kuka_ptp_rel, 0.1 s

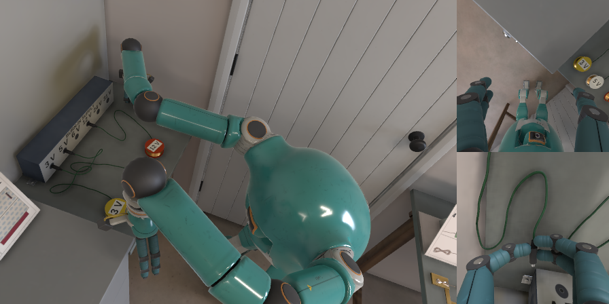R joints 120 51 107 75 83 89 16, 366 -690 28, -1 0 -100, 40 92 0, 4, tips 0 -11 128, 12 9 129, -12 11 130. L joints 155 45 -88 75 -57 101 -25, 506 19 273, 0 0 -100, 0 -100 0, 126, tips 0 75 145, 12 -74 147, -12 -74 147. Torso joints 316. Base. Camera 599 339 986, -40 -53 -75, -90 38 21

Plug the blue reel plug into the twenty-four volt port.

R: PTP_REL {A1 0.79, A2 -2.78, A3 -0.34, A4 1.42, A5 0.10, A6 0.13, A7 3.30}
R: GRIP(0.0)
